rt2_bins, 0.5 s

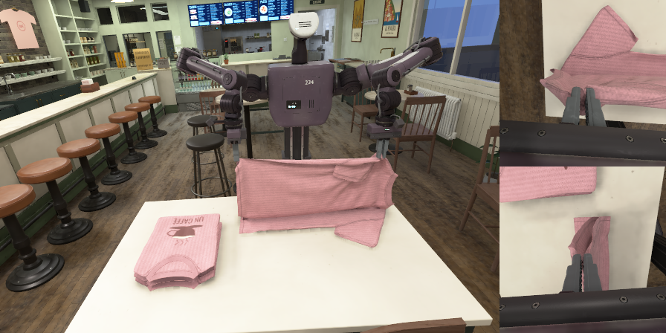R 416 -276 331, 3 0 -100, -100 -6 -3, 3. L 382 278 304, 3 0 -100, 6 -100 0, 7. Base. Camera 1413 -145 752, -91 -8 -42, -5 100 -7

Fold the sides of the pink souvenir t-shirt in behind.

0 159 130 97 128 117 128 243 159 130 97 129 117 128 238 128 128 128
